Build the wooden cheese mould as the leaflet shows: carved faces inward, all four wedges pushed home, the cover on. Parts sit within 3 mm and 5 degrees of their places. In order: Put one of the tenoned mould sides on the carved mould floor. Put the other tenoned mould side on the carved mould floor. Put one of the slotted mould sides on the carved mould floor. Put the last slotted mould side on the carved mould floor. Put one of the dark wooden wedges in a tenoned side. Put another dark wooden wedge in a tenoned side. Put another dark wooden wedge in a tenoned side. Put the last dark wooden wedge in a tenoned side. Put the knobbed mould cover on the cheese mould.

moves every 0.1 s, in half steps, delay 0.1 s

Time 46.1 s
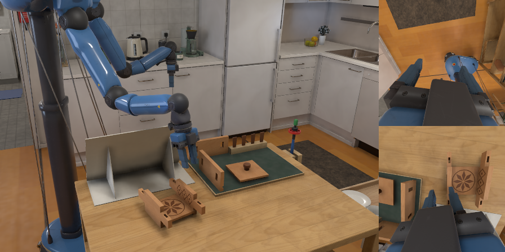C524 R504658530520596482429502429034e428614585 L472658783500600500507500400094e407625744

R544444585493462492500
R542456592493462492500
R539466597494460494500
R535476602495458497500
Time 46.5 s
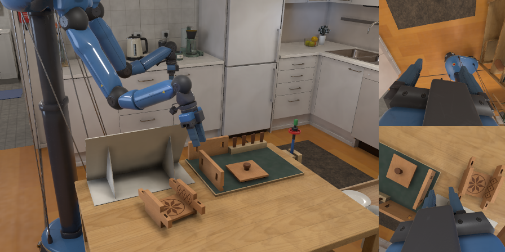C524 R514646549531594484453501412034e429617593 L473659783500600500507500400094e407625744

R529486604496460499500
R523496606497460497500
R518508608497460497500
R514520609497462499500
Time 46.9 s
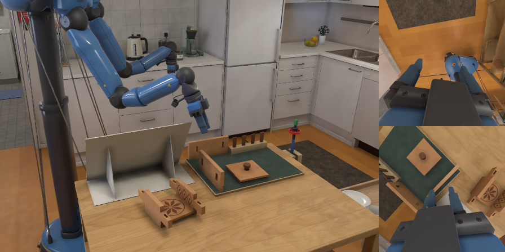C524 R520644573537593492483498402034e429619601 L473659783500600500507500400094e407625744

R509530608499462498500
R503540606503462497500
R498546606504464494500
R498546604504464494500
